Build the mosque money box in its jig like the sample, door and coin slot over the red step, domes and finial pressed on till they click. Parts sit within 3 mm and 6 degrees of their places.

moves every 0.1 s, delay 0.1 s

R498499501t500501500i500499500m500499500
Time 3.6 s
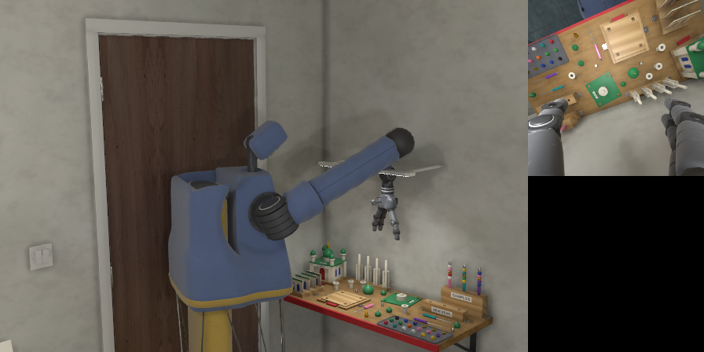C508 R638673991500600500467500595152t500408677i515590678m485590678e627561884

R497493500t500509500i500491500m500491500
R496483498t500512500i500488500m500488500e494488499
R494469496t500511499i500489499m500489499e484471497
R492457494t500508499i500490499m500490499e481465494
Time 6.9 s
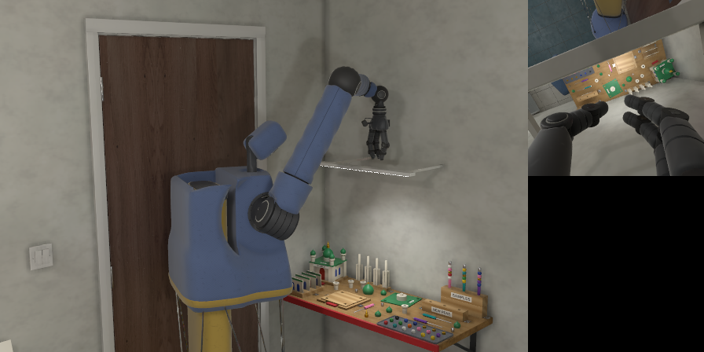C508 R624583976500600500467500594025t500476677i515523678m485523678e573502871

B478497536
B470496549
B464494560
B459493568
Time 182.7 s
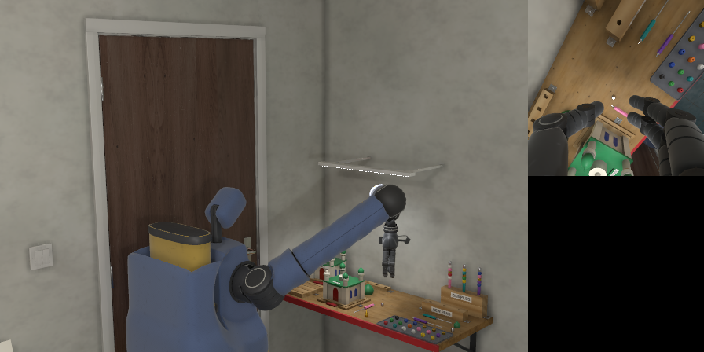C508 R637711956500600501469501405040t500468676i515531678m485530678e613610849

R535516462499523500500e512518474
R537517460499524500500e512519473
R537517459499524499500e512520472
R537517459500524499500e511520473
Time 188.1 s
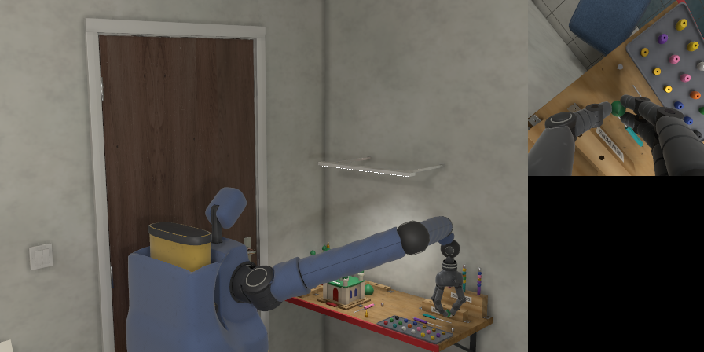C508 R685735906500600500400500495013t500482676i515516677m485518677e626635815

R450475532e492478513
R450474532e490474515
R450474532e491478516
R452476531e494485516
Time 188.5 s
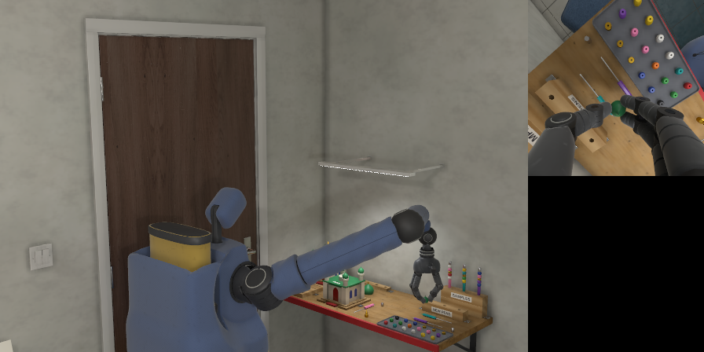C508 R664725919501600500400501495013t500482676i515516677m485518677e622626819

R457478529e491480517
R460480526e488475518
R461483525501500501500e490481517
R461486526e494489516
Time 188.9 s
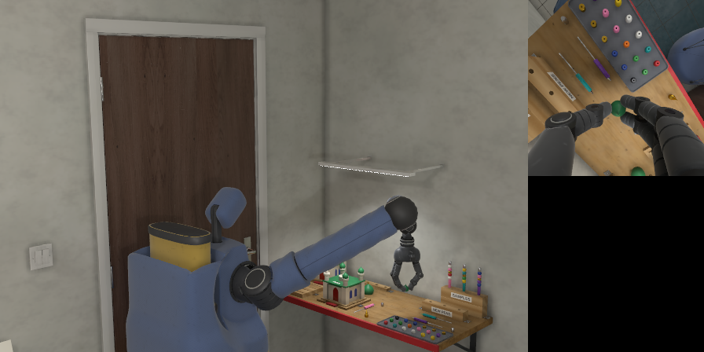C508 R646717931501600500400501495013t500482676i515516677m485518677e618616826

R460489527e496493519
R456489529e496493522
R451489532e495493526
R448488534e493492529
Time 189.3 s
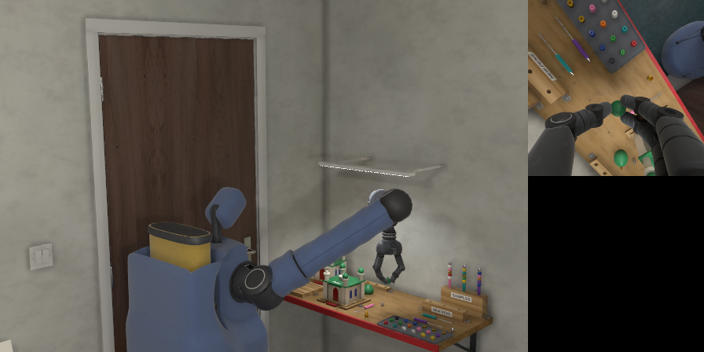C508 R629713943500600500400500495013t500482676i515516677m485518677e615611834

R447488535500500501500e491490531
R447488535e482480532
R447488535e480478533
R448488534e483485532
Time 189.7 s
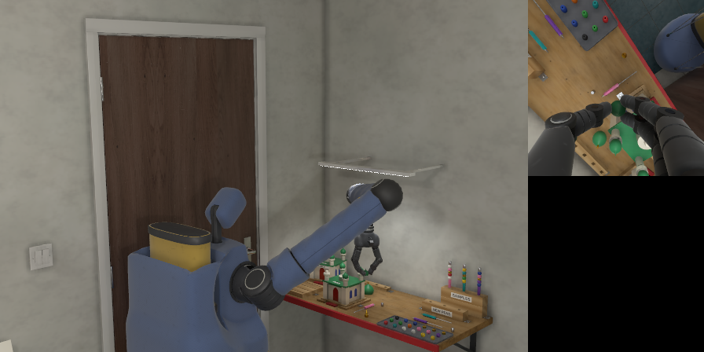C508 R607708958500600500400500495013t500482676i515516677m485518677e609604848

R450488533501500501500e487491531
R453490531e488495530
R456492528e489497529
R459497526e491500528
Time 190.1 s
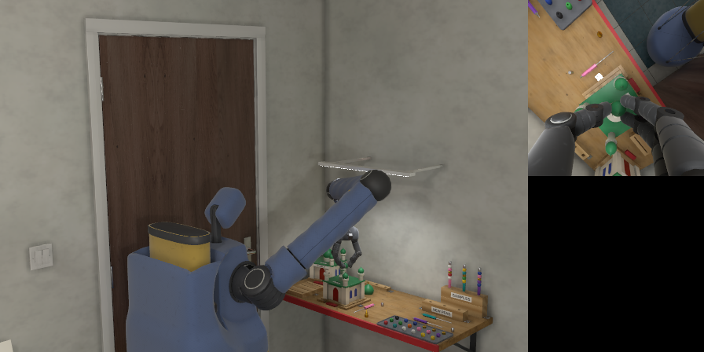C508 R586704972500600500400500495013t500482676i515516677m485518677e601598862

R462504522e494503526
R465509518e497506523
R475511512e500507516
R485509506
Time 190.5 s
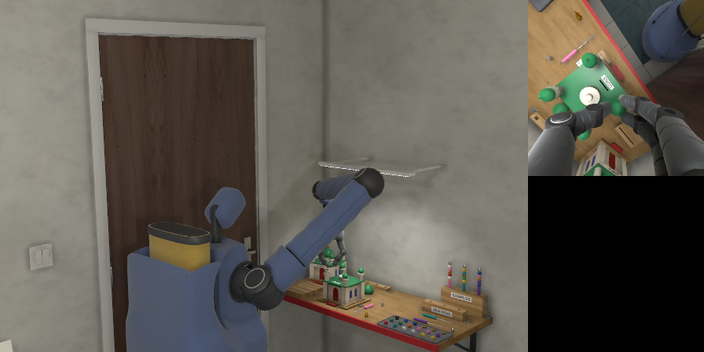C508 R571707981499600500400499495013t500482676i515516677m485518677e597598874

R493505501
R497501500
hold
hold
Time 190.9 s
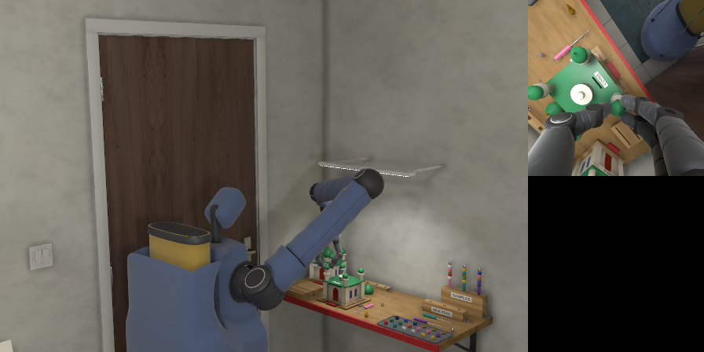C508 R569709981499600501400499495013t500482676i515516677m485518677e597599876

R499500500t500530485i500477490m500475489
R499501500t500532483i500475489m500473487
R498501499m500472487
R498501499500500499500
R498501500
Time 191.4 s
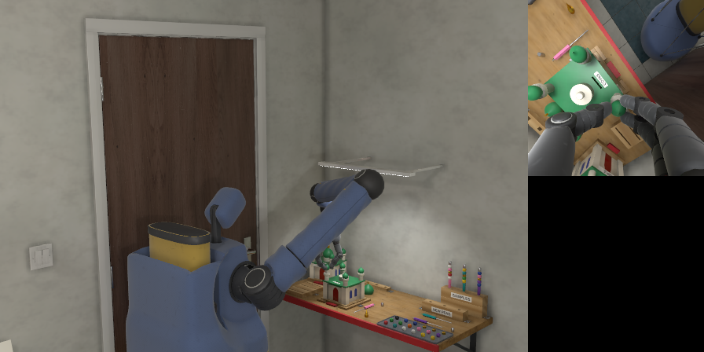C508 R569710981499600501400499495012t500483676i515516677m485518677e597599876

R499501501
R499502500
R499503500
R499505500
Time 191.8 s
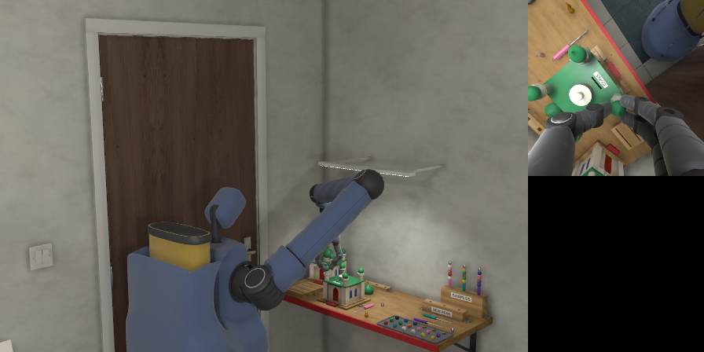C508 R569711981500600501400500495012t500483676i515516677m485518677e598600877

R498508500
R498510500
R499511500
R499513500
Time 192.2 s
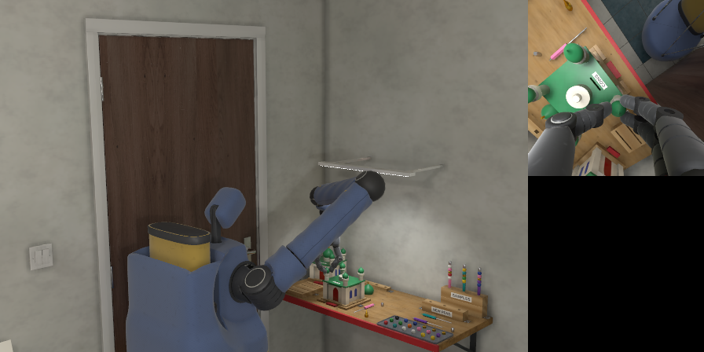C508 R569714981500600501400500495012t500483676i515516677m485518677e599601878

R499515500t500532482i500475488m500474489
hold
R499514500
hold
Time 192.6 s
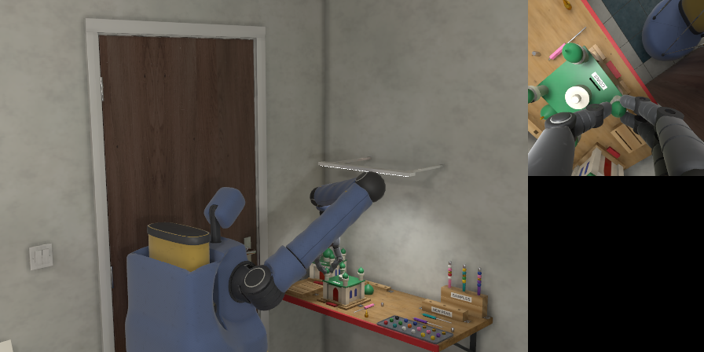C508 R569714981499600501400499495011t500483675i515515676m485518677e599602878

hold
R499507500
R499501500e498498501
R499498500
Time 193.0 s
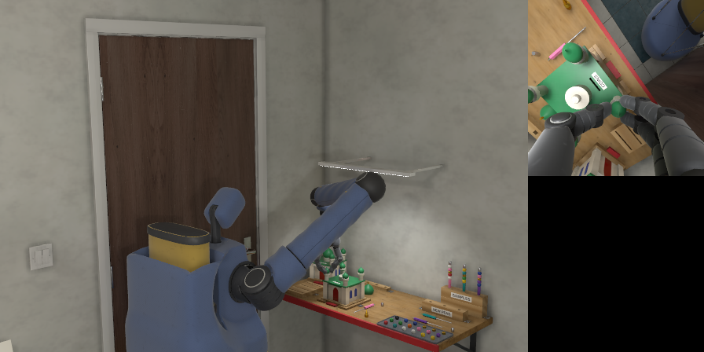C508 R569714981499600501400499495011t500483675i515515676m485518677e599602878

R498496499
R498496499
R498496499
hold
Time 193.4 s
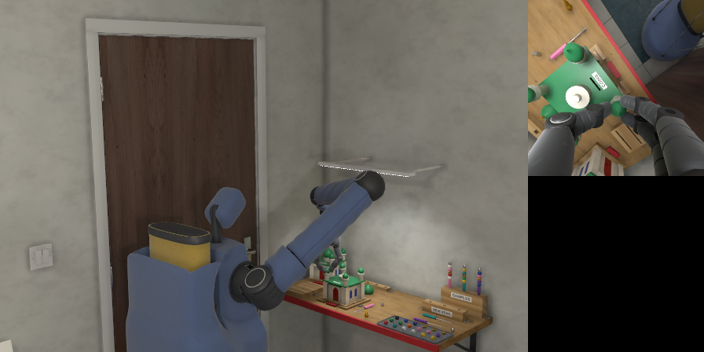C508 R569714981499600501400499495011t500483675i515515676m485518677e598601877

hold
hold
R499500500t500517493i500487495m500486495
R499502500t500499500i500499500m500499500
R499501500t500499500i500501500m500501500
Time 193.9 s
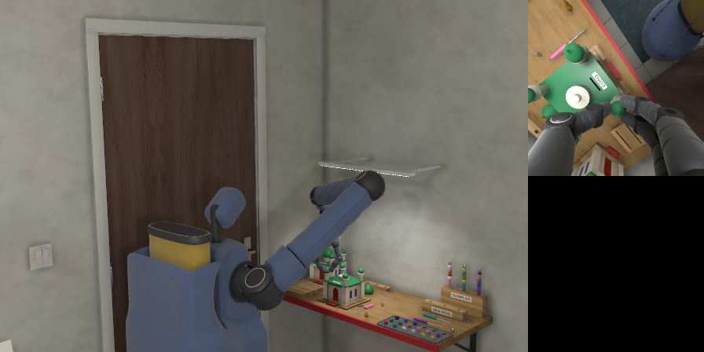C508 R569714981499600501400499495012t500482675i515516677m485519678e598601877

R499498500t500498500i500503500m500503500
Rt500498500i500504500m500504500
R498496500t500492500i500509500m500508500
R498490500t500482500i500520500m500518499
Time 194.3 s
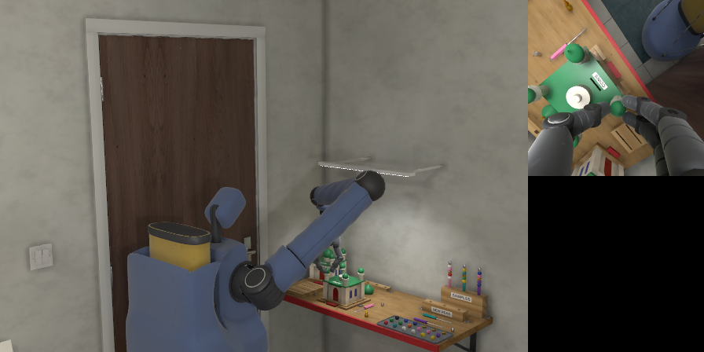C508 R569714981500600501400500495020t500479676i515519677m485522678e599601877

R499483501500499500500t500476501i500525501m500523500
R504476502500496500500t500479501i500522501m500520501
R511473503500493500500t500487500m500512500e490487496
R524480506500490500500m500505500
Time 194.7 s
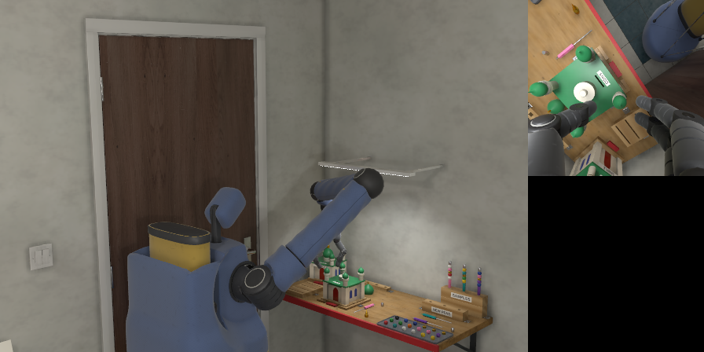C508 R571706982499600501400499491068t500454677i515544678m485545678e597598876

R536490509500488499500
R542499511500486499500t500499500
R541503513500485499500
R538508516500485499500e497505516
